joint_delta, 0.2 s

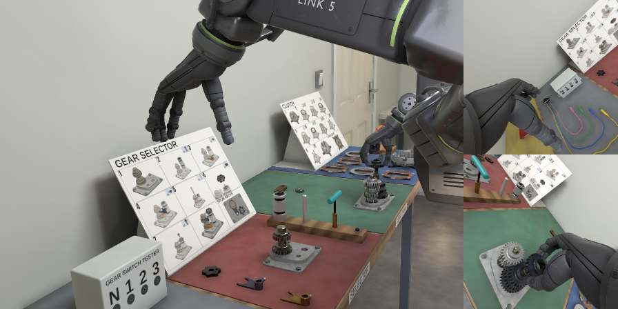R joints -45 52 53 122 81 -69 -21, 335 -449 126, 0 -1 -100, 94 34 0, 41, tips 12 13 104, 20 66 105, 5 67 105, -9 36 47, -19 35 43. L joints 53 120 -29 116 113 -70 10, 347 449 397, 0 0 -100, -100 0 0, 81, tips 13 10 103, 18 -89 104, 3 -90 105, -11 -90 102, -24 -88 86. Torso joints 799. Base. Camera -10 921 514, 52 -82 -24, -85 -53 -6

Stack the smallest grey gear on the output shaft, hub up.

R501486465491480530483485t502523495i499489499m500488497r500499501l500500500 B500500500
